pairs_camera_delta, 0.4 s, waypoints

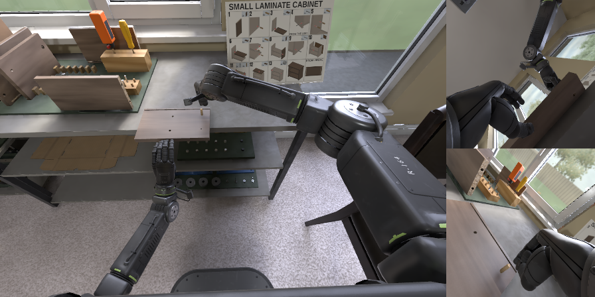R -73 -154 644, -8 45 89, -36 -84 40, 0, tips 18 37 67, 14 40 105, 5 37 63, -8 34 56, -19 32 50. L -167 -5 605, -4 -87 49, -13 49 86, 37, tips 12 -15 105, 18 -64 105, 3 -64 105, -10 -64 102, -23 -66 91. Base. Head -2 52. Camera 1221, 0 -61 -79

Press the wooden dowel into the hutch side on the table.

R: position x=-2 y=+9 z=+11 thumb thumb_x=+0 thumb_y=+0 thumb_z=+0 index index_x=+0 index_y=+0 index_z=+0 middle middle_x=+0 middle_y=+0 middle_z=+0 ring ring_x=+0 ring_y=+0 ring_z=+0 little little_x=+0 little_y=+0 little_z=+1 | L: rotation rx=+0.0 ry=+0.0 rz=+0.0 grip=-1 thumb thumb_x=+0 thumb_y=+1 thumb_z=+0 index index_x=+0 index_y=+0 index_z=+0 ring ring_x=+0 ring_y=+0 ring_z=+0 little little_x=+0 little_y=-1 little_z=+0 | base forward=+0 left=+0 turn_left=+0.0 | head pan=-0.1 tilt=+0.0
